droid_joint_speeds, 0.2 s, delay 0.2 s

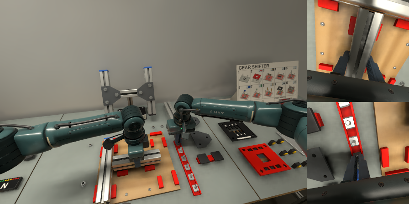R joints 75 43 -91 95 -102 79 -126, 473 -199 882, 0 0 -100, 0 100 0, 6. L joints 74 14 -89 96 74 -89 -8, 404 -7 908, 0 1 -100, 100 0 0, 40. Torso joints 438. Base. Camera 116 -16 1382, 79 -15 -59, -18 -98 0

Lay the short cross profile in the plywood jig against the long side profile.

[0.00, 0.01, 0.00, 0.01, 0.00, 0.00, 0.00, 1.00, -0.06, -0.01, 0.02, -0.17, 0.12, 0.00, -0.17, 0.99, 0.000, 0.000, 0.000, 0.00]
